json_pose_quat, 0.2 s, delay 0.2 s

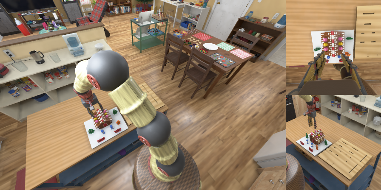R 587 183 1108, 0 -1 -100, -7 -100 1, 60. Base. Camera 41 150 1850, 50 -37 -78, -58 -81 0
{"arm": {"position": [0.587, 0.183, 1.108], "rotation": [0.003, 0.999, -0.033, 0.001], "gripper": 0.060}, "base": [0.000, 0.000, 0.000]}

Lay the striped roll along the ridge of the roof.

{"done": true}
